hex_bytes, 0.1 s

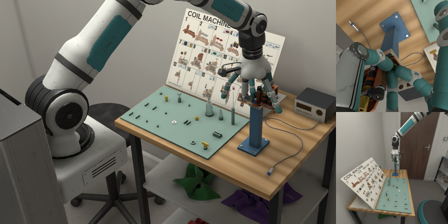R 202 974 1380, 5 100 -4, 59 0 81, 8, tips 0 -12 132, 90 -29 145, 8 10 133, -6 10 132, -100 -33 140. Base. Camera 1162, -4 59 81, 100 6 0

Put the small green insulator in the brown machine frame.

800800800800800800FFF800800800800800800800800800800800800800800800800800800
